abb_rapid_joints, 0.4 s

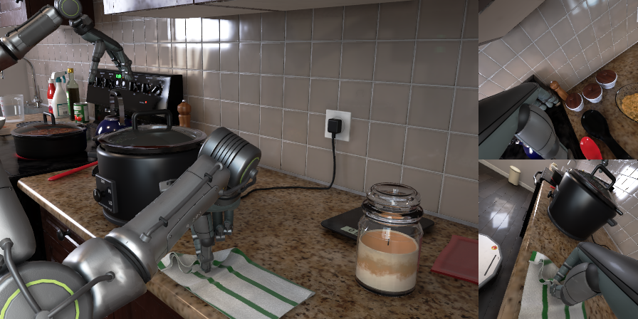R joints 3 22 112 53 -92 -50, 467 -285 20, -1 -4 -100, 41 91 -4, 0, tips 18 44 148, 19 66 149, 7 52 89, -12 48 79, -26 47 71. L joints 34 52 98 48 -91 16, 688 496 307, 0 0 -100, -100 0 0, 114, tips 18 13 147, 25 -124 148, 5 -124 149, -15 -125 145, -33 -123 122. Torso joints 928. Camera 37 -846 403, 66 71 -26, 73 -68 0
T_ROB_R: MoveAbsJ [3.2,22.3,111.9,52.7,-91.6,-50.0], vmax, fine, tool0;
T_ROB_R: g_MoveTo 0.0;
T_ROB_R: Set_thumb [18.2,44.1,148.3];
T_ROB_R: Set_index [19.1,66.1,149.4];
T_ROB_R: Set_middle [7.5,51.8,88.6];
T_ROB_R: Set_ring [-11.8,47.6,78.7];
T_ROB_R: Set_little [-25.6,46.9,70.8];
T_ROB_L: MoveAbsJ [33.7,51.6,98.2,47.9,-91.0,15.5], vmax, fine, tool0;
T_ROB_L: g_MoveTo 114.2;
T_ROB_L: Set_thumb [17.9,12.6,147.0];
T_ROB_L: Set_index [25.1,-124.1,148.4];
T_ROB_L: Set_middle [4.8,-124.5,149.1];
T_ROB_L: Set_ring [-14.9,-125.3,144.7];
T_ROB_L: Set_little [-33.4,-123.0,122.4];
Set_torso [927.8];

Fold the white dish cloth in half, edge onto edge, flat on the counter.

T_ROB_R: MoveAbsJ [3.2,22.2,111.8,52.3,-91.7,-50.1], vmax, fine, tool0;
T_ROB_R: Set_thumb [17.6,52.8,147.9];
T_ROB_R: Set_index [20.4,58.3,148.4];
T_ROB_R: Set_middle [7.4,52.0,87.9];
T_ROB_R: Set_ring [-11.8,47.5,78.9];
T_ROB_R: Set_little [-24.9,46.6,69.9];
